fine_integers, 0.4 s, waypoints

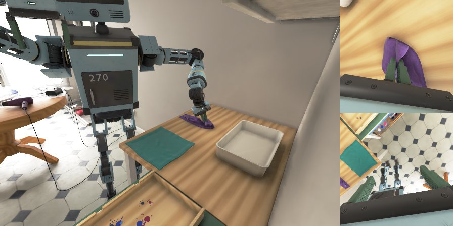R 392 -183 492, 0 0 -100, 0 -100 0, 110. L 282 558 40, 9 40 -91, -21 -89 -41, 6. Base. Camera 1036 -36 510, -83 37 -41, 39 92 2
39161,-18321,49191,-31400,-19,-29,11000,28217,55754,4000,-27002,3114,-610,594,0,0,0

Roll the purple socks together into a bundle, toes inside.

39150,-18303,49198,-31399,-19,-34,11000,28230,55732,3768,-26880,3112,-615,0,6,13,2
